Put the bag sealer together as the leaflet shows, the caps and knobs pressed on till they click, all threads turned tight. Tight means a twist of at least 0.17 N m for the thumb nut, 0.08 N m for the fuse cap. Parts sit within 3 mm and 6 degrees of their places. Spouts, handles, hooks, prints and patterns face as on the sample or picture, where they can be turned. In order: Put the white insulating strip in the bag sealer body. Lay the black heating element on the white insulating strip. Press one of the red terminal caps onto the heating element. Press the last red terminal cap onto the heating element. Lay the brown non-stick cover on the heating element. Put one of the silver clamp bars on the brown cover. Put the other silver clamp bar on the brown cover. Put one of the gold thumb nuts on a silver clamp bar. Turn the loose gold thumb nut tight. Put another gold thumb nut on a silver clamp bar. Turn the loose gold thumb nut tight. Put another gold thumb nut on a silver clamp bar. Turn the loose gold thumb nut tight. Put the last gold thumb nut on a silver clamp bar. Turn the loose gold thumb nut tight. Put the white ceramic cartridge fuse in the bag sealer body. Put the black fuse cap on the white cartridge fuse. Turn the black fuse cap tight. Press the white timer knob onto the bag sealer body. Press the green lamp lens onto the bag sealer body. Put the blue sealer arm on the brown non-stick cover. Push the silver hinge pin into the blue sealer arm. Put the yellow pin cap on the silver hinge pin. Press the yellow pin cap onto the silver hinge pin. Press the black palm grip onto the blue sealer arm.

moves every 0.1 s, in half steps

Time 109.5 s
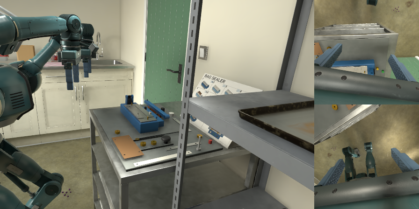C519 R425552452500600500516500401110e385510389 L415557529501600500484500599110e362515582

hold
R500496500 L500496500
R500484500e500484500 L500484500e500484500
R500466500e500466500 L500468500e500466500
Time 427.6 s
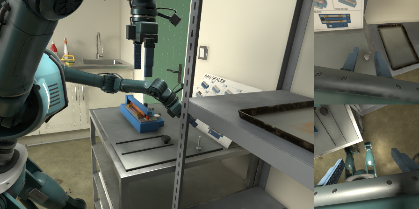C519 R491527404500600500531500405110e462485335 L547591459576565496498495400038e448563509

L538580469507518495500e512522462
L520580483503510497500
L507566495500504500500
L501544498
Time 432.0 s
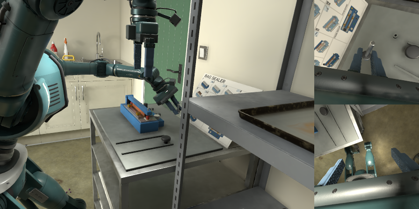C519 R491527404500600500531500405110e462485335 L531588493563577493433550445020e431549533

L468502555527526505500
L470502553527526505500
L470500556527526505500
L468502555527526505500
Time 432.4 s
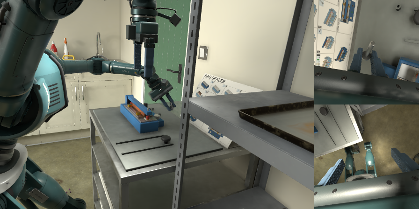C519 R491527404500600500531500405110e462485335 L524588505560580497423556470020e425546539

L468502555527526505500
L468500555527526505500
L470500553526526504500e469484518
L471502554527526505500
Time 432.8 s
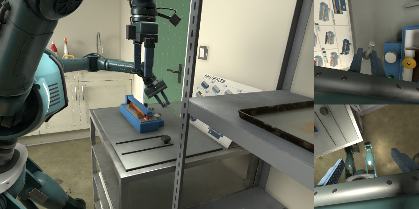C519 R491527404500600500531500405110e462484335 L518589516557582502418557497020e417543543

L470500556527526505500
L468500555527526505500
L468500555526526504500
L470502556527526505500
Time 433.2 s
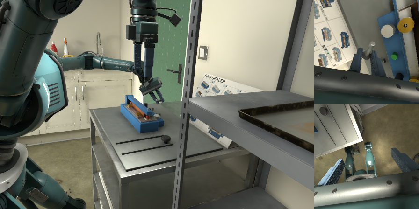C519 R491527404500600500531500405110e462484335 L511589528556583508418552525020e409542546

L470502556527526505500
L470500556527526505500
L471498554526526504500
L471500554527526505500
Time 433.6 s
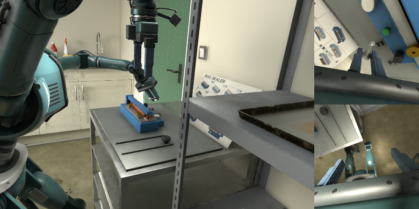C519 R491527404500600500531500405110e462484335 L505589541555582514424542550020e401541549

L471502554527526505500
L470502556527526505500
L470502556527526505500
L471502554526526504500
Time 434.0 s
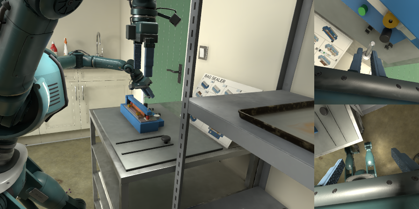C519 R491527404500600500531500405110e462484335 L498589553556581521435527571020e394541550

L471502554526526504500
L470504556527526505500
L470506553527524505500
L474510549524522505500
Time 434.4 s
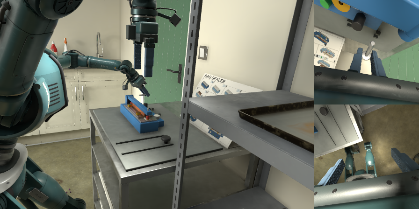C519 R491527404500600500531500405110e462484335 L492591564557578526449509586020e386542551

L479512540520520504500
L486516525514514502500
L493516515507506501500
L498510506
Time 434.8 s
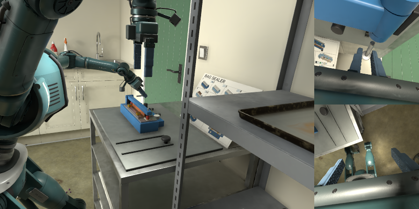C519 R491527404500600500531500405110e462484335 L489594570558576528457500590020e382542551

hold
hold
hold
L500500500500502500500
hold
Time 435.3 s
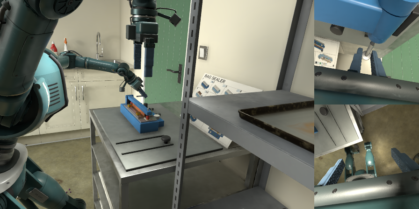C519 R491527404500600500531500405110e462484335 L489594570558576527457500590020e382542551

hold
hold
L492498493
L485498490497500500500
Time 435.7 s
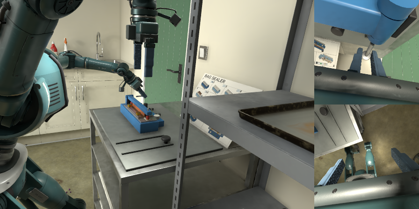C519 R491527404500600500531500405110e462484335 L488594569558577527458500591020e382542551

L479498490
L479500490
L484500491
L488500495
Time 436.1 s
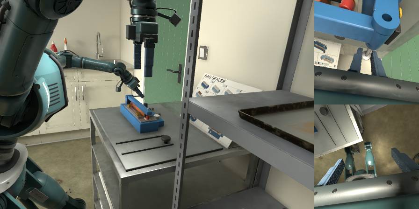C519 R491527404500600500531500405110e462484335 L484594567558577526457501590020e377542551

L490500494
L488500492
L488500495
L490500496
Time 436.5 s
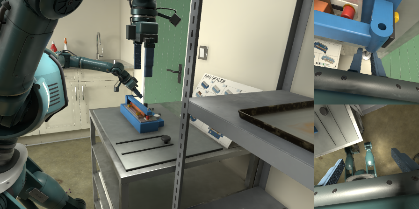C519 R491527404500600500531500405110e462484335 L482594566558577526458501591020e375542551

hold
hold
hold
L497500497
L491500495
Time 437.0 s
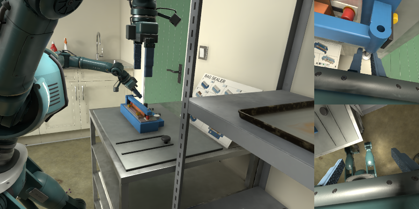C519 R491527404500600500531500405110e462484335 L481594566558577526458501591020e374542551

L482500493
L479500490
L484500491
L490500494500500500510
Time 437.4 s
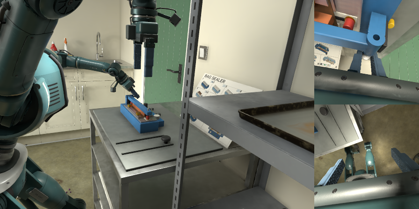C519 R491527404500600500531500405110e462484335 L478594564558577526457501591020e371542550

L494500495500500500509
hold
hold
L502500501
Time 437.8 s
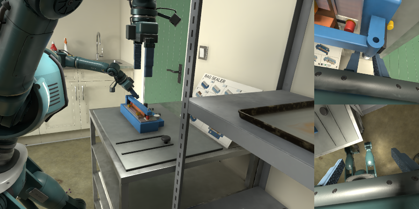C519 R491527404500600500531500405110e462484335 L477594563558577526457501591029e370542550

L506496505
L512492508
L519486509
L522482511
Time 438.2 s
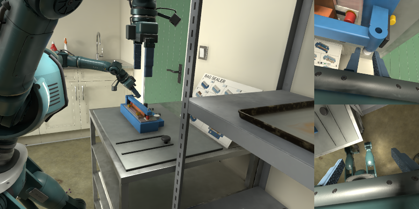C519 R491527404500600500531500405110e462484335 L480592565558577526457501591029e372542551

L519486511
L516490506
hold
hold
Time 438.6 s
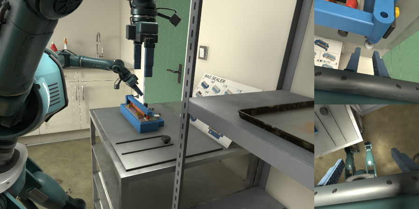C519 R491527404500600500531500405110e462484335 L483590566558577526458501591029e375542551

hold
L500500500500500500483
hold
hold
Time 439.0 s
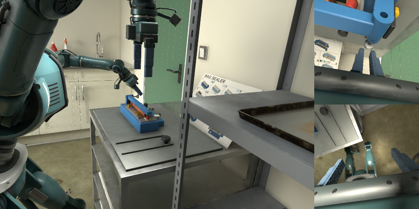C519 R491527404500600500531500405110e462484335 L483590566558577526457501591012e375542551

hold
L496500499
L488500495
L482500493
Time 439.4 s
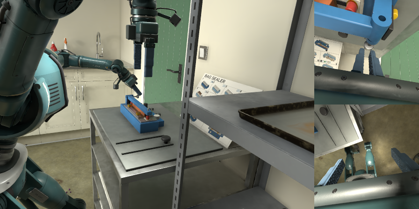C519 R491527404500600500531500405110e462484335 L481590565558577526458501591012e374542551

L479500490
L479500490
L482500490
L487502494
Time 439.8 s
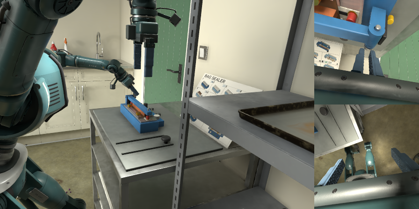C519 R491527404500600500531500405110e462484335 L477589563559577527458501591012e370542550

L493502496
L496502499
hold
hold
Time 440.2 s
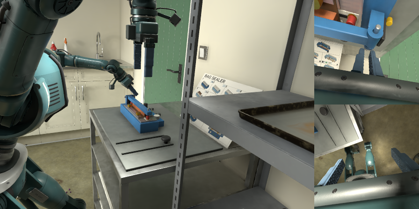C519 R491527404500600500531500405110e462484335 L476590563558577526457501591012e369542550

L500500500
hold
hold
L506488502
L509476505
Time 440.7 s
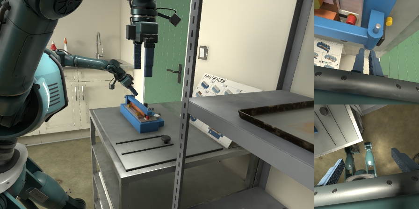C519 R491527404500600500531500405110e462484335 L476589563558577526457501590012e369542550

L507464504497498500500
L502462504493494502500
L497470503486488504500
L495484503478482507519
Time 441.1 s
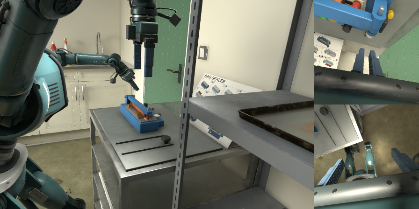C519 R491527404500600500531500405110e462484335 L477582564556579525453505588012e371541550

L495494506472478508500
L495498506471476506500
L493500505471476506500
L492500503471476506500
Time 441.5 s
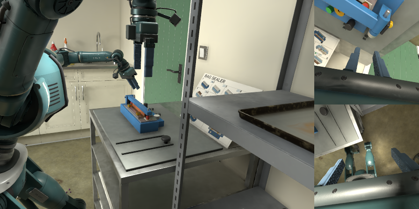C519 R491527404500600500531500405110e462484335 L476581565548586516438520576031e374540551

L492500503471476506500
L495500503471476506500
Re500502500 L495500503472478508500e517490502
L495502503471478509500
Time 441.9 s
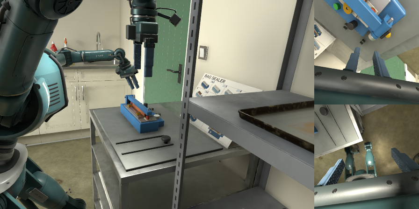C519 R491527404500600500531500405110e462484335 L474581566541591504425532558031e377539551

L493500505471476506500
L495502503471476506500
L495502503471476506500
L495502503471476506500
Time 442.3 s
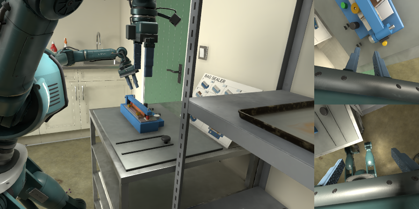C519 R491527404500600500531500405110e462485335 L473581567537592491415538535031e380539551

L495502503472476508500
L495500503471476509500
L496500505471478506500
L496500505471478506500
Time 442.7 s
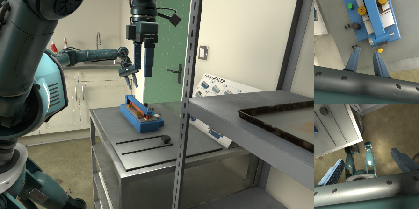C519 R491527404500600500531500405110e462485335 L472582568535591477408538511031e383539551

L495500503471476506500
L495500503471476506500
L496502505471476506500
L499504504472476508500
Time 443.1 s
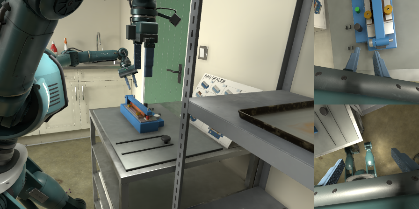C519 R491527404500600500531500405110e462485335 L471582569536586463407533486031e386540551

L497508503472476508500
L496510505471478506500
L496512505471476506500
L499514504471476506500
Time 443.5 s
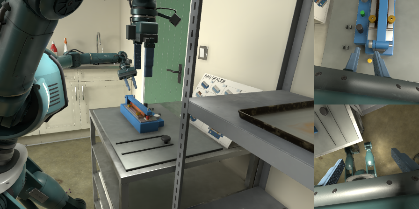C519 R491527404500600500531500405110e462485335 L470584569539578452410523463031e388542551

L498520506471476506500
L498530506472478508500
L498546506472478508500
L498560506473478506500
